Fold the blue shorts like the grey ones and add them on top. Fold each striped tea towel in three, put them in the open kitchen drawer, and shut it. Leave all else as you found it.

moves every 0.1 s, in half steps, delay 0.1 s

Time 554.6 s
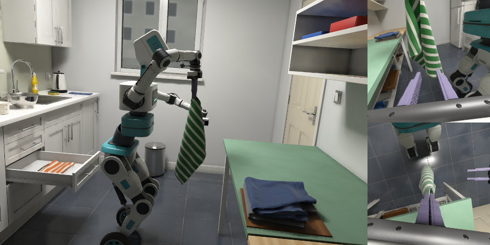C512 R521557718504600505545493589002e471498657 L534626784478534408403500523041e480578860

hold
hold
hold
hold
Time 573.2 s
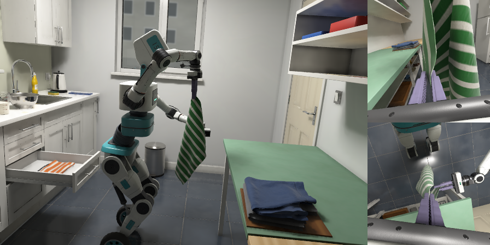C512 R521557718505600505545493589002e471498657 L541629727499517402400500501013e484604841

L497500505
L495498510
L494498514
L493498519
L491500519
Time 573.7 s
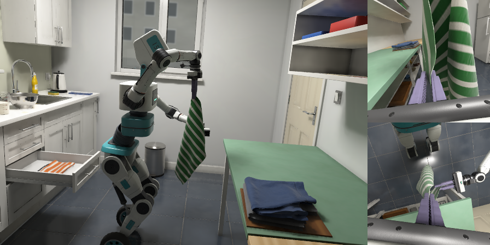C512 R521557718504600505545493589002e471498657 L540629730499517402400500501013e483604843

L491500519
L491498519
L492496517
L494498514
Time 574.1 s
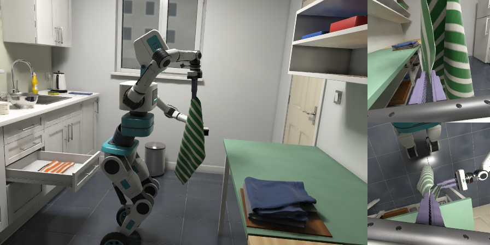C512 R521557718504600505545493589002e471498657 L538629734499517402400500501013e480603846

L495500512
hold
L499500502
hold
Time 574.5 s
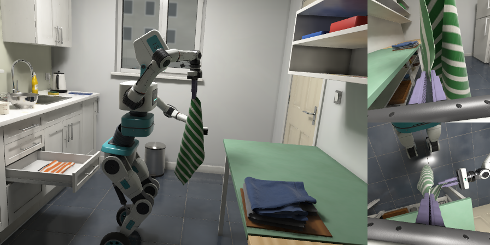C512 R521557718505600505545493589002e471498657 L537628736499517402400500501013e479603847

hold
hold
hold
hold
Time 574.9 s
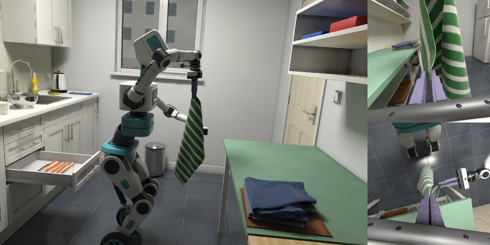C512 R521557718505600505545493589002e471498657 L537628736499517402400500501013e479603847

hold
hold
hold
hold
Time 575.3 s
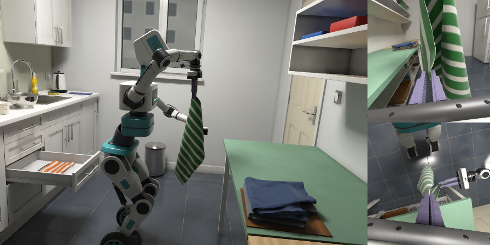C512 R521557718505600505545493589002e471498657 L537628736499517402400500501013e479603847

hold
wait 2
L501498498500500500503
L502496493500500500505
L502494491
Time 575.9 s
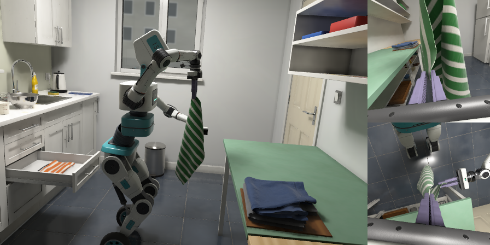C512 R521557718505600505545493589002e471498657 L537628735499517402400500501018e479603847

L502494493
L502494493
L502494493
hold
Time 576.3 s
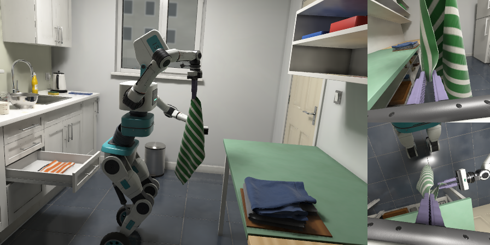C512 R521557718505600505545493589002e471498657 L538627734499517402400500501018e480603846

L499498498500500500503
hold
hold
hold
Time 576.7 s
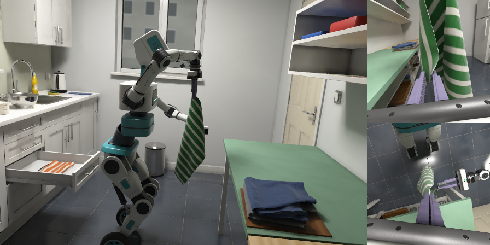C512 R521557718505600505545493589002e471498657 L538626734499517402400500501021e480603846

L500500500500500500497
hold
hold
hold
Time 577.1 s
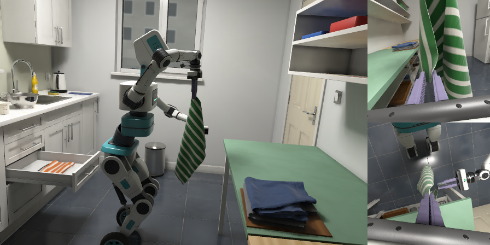C512 R521557718505600505545493589002e471498657 L538626734499517402400500501018e480603846

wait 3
L500500500500500500503
hold
hold
L502496506
L501494510500500500505
L499494513
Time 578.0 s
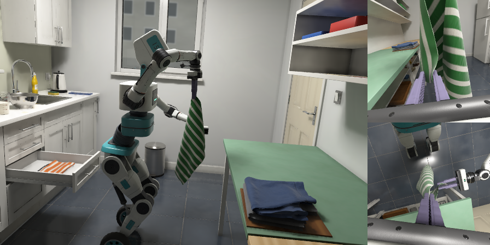C512 R521557718504600505545493589002e471498657 L538626734499517402400500501023e480602847

L499496513
L501496512
L501496510
L500496506
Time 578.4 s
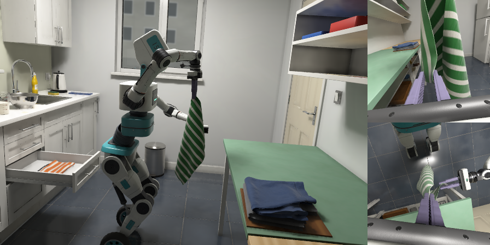C512 R521557718504600505545493589002e471498657 L538625737499517402400500501023e479601848

L499498502500500500503
hold
hold
hold
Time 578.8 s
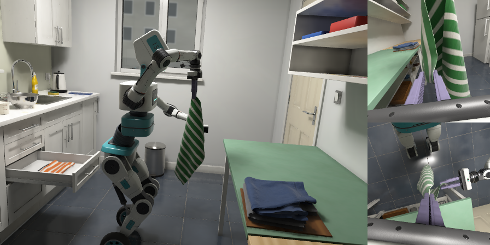C512 R521557718505600505545493589002e471498657 L538624737499517402400500501026e479601848

hold
hold
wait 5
L498500501500500500491
L494500500500500500483
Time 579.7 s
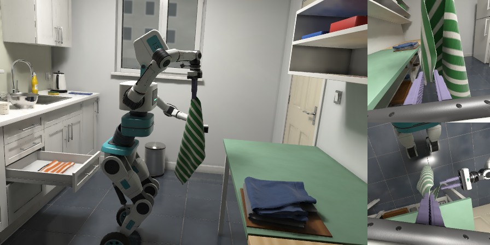C512 R521557718505600505545493589002e471498657 L538625737499517402400500501026e479601848

L492500500
L494500502500500500486
L494500502
L494500500
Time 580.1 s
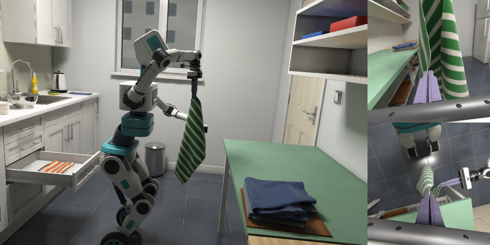C512 R521557718504600505545493589002e471498657 L536625738499517402400500501002e478601849

hold
hold
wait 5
R501500498499494498500 L502498506504500499500e504486507
R503502495499486496500 L503494512508498498500
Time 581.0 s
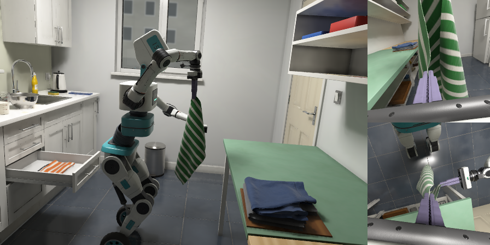C512 R521557718505600505544493589002e471498657 L536625738499518402400500501002e478600850

R506504492499480496500 L504490515512498499500
R507506490499476496500 L506488519516500497500
R507506488499474496500 L506486521518500497500
R507506488499474496500 L504486522518498497500
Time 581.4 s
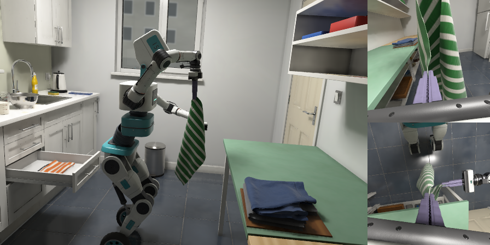C512 R523558717507600505529493595002e472499654 L537622741500527404400502500002e479593854

R507506490499474496500 L504486522516498497500
R507506490498472494500 L507486523515500496500
R507504490498472494500 L507488523516500497500
R507504490499474496500 L506486521516498497500
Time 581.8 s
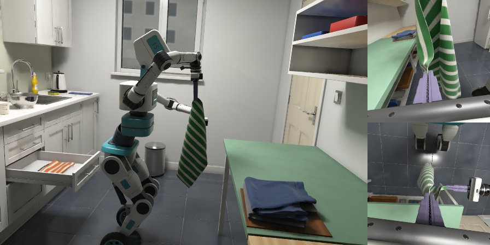C512 R524559714509599506509493599002e473502651 L538619746502539408400504499002e479587857

R507506490499474496500 L506486521518498497500
R507506490499474496500 L506486521518498497500
R507506490498474494500 L506486521517498495500
R507508488498474494500 L504484520517498495500e504468507
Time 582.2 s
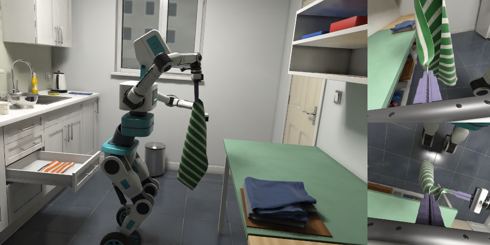C512 R526560712511599507489494599002e474504647 L540616751505551414400507498002e480580859

R509510487496474493500 L505482517517498495500e504466507
R509510487496476493500 L504480515517498495500
R509510487496476493500 L504480513517498495500
R509512487498474492500 L503478512517498495500
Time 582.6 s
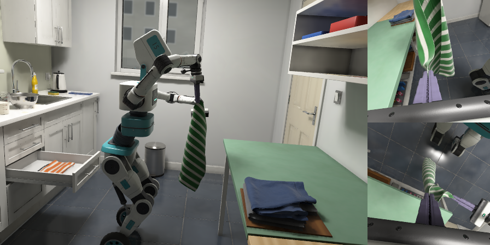C512 R528563709515599507470497595002e474506644 L541612755508561421401511498002e481574860

R509512487498474492500e495508483 L504478513519496494500
R507510488496474493500 L504480513519498494500
R507510490496474493500 L504480513517498495500
R509512489496476493500 L504478513517498495500
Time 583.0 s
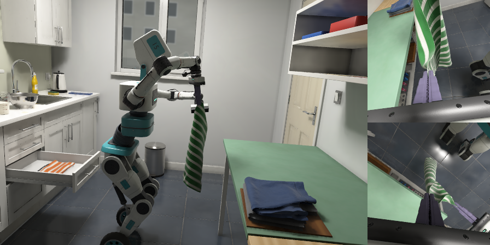C512 R530565706519598508452502588002e473508640 L541608758512571431401515498002e483569859

R509512487496476493500 L504478513519496494500
R509510487496474493500 L504478513519496494500
R507510488498474492500 L504478515517498495500
R509512487498474492500 L504478515518498497500
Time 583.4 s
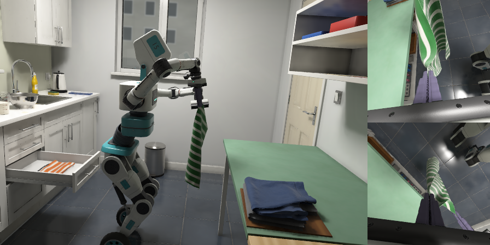C512 R532568704523597509436507577002e473512636 L542603761517580442402519498002e486565858

R507512488496476493500 L504478513519498494500
R509512489493476492500 L503478510519496493500
R509512489493476490500 L502478508516496491500
R509514487491476490500 L502478508516496491500
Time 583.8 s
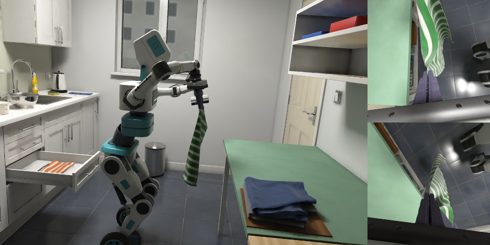C512 R533570701527596510424514563002e473515632 L543598763522586454403524498002e489560855

R506514486491478490500 L504478505518496489500
R509514487490478488500 L504476505518496489500
R509514487490478488500e492506486 L502476506518498489500
R509516487491478490500e492506486 L502476506518496489500
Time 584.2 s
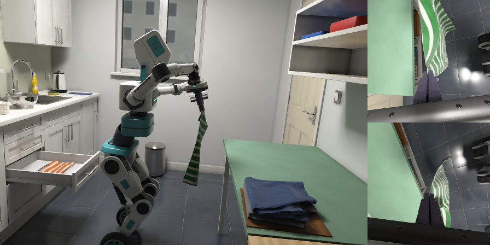C512 R535573698533594509416525548002e472517629 L544593765530589466405531499002e492555852

R507514488491476490500 L502476506518496491500
R507516488491476490500 L504474505518496491500
R509514487493478490500 L504476505518496489500
R509514487491478490500 L502476506518496489500
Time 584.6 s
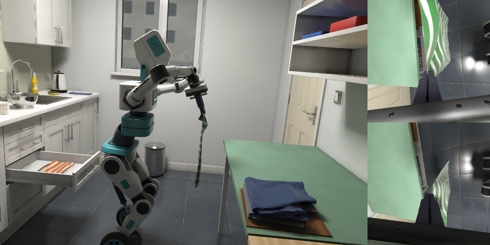C512 R537577696539592509411534531002e471519625 L544587766538590479408539501002e496550847

R509514487490478488500 L502474506518496489500e510468478
R507514490490478488500 L502474506516496491500e508466479
R505512490493482492500 L501480504514496492500
R504508493494486495500 L501484504510498493500
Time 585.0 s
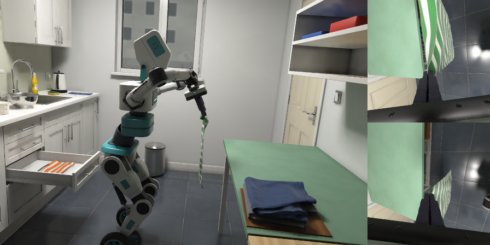C512 R539580693545589510411543514002e469523622 L544582767545589491411545503002e498543843

R503506497497492497500
R502500499 L501498502
hold
hold
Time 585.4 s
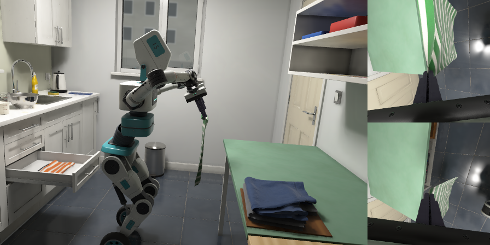C512 R539581692546588511411545509002e469523621 L545581768547588495412547505002e498542842

hold
R500500500
hold
hold
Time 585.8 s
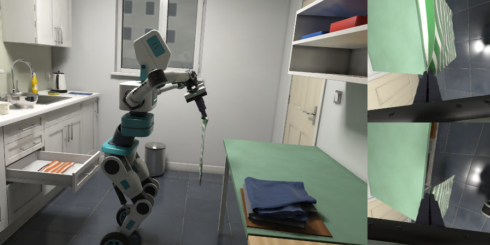C512 R539581692546588511411545509002e469523621 L545581768547588494412547505002e498543842

hold
hold
hold
hold
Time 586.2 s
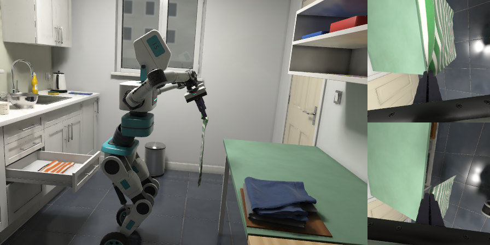C512 R539581692546588511411545509002e469523621 L545581768547588494412547505002e498543842

hold
hold
hold
hold
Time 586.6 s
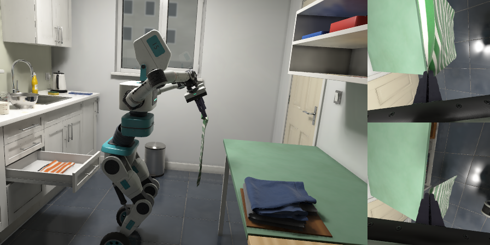C512 R539581692546588511411545509002e469523621 L545581768547588494412547505002e498543842

hold
hold
hold
hold
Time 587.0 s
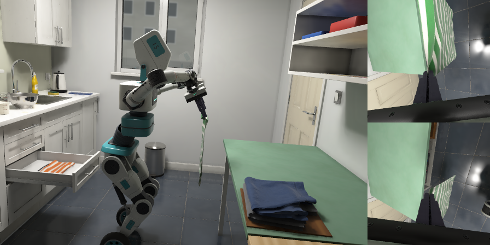C512 R539581692546588511411545509002e469523621 L545581768547588494412547505002e498543842

R510514497499500498500 L508514500499500498500
R522532496500500494500 L518532499500500494500
R534548496500500492500 L531550499500500492500
R542558494499500490500e516518499 L537558500499500490500
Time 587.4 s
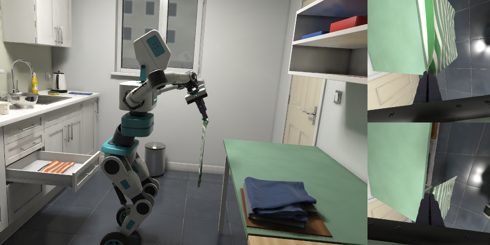C512 R543585692548587511413548509002e471526621 L547585768549587495413549505002e499546843

R544564494501500489500e517520501 L540562501499502488500
R544564494501500489500 L540562501499502488500
R544562494501500487500 L539562499499500488500
R544562495503500489500 L543562498497500488500
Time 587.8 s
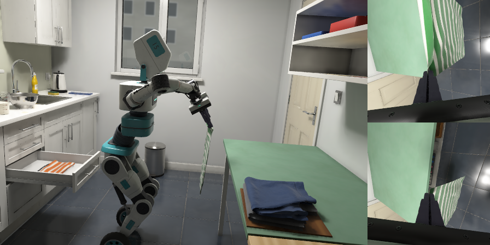C512 R552599690555583511416554509002e475531621 L556599768556583494417556505002e499554844

R543562496503500489500 L545562497497500490500
R545562497501500489500 L545562497499500490500
R549558496501500489500 L547560497499500488500
R551554496503500489500e524530510 L551552496499500488500
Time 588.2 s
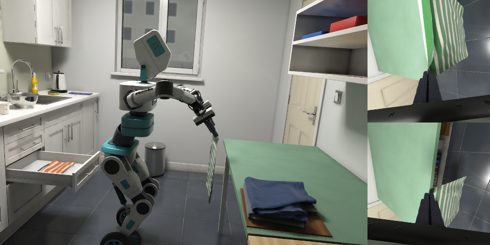C512 R562613690561579512421560510002e481540622 L566613767562578493422562504002e500562843

R544542495502500491500 L545540497499500490500
R534528496500500494500 L534528496500500492500
R520514498501500496500 L518516499
L506504500
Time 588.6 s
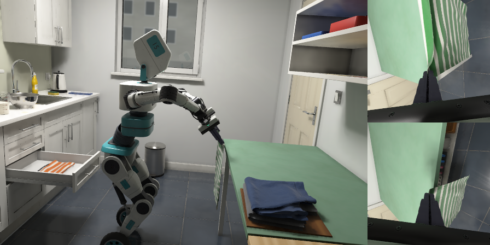C512 R571621689565575513424564511002e485544624 L575621766567574492426567504002e501567841

hold
hold
hold
hold
